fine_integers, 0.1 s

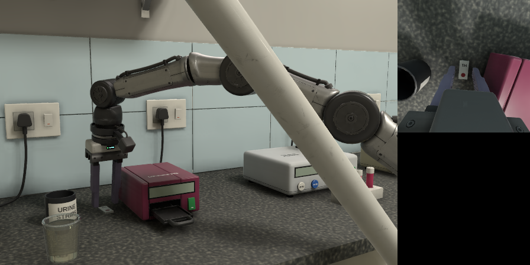R 549 344 27, 17 1 -99, 5 -100 0, 34. Camera -253 612 285, 83 -53 -13, -54 -84 0
54889,34407,2695,-31251,-813,-2713,3391

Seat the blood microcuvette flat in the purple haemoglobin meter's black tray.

54885,34424,1657,-31249,-813,-2718,3391
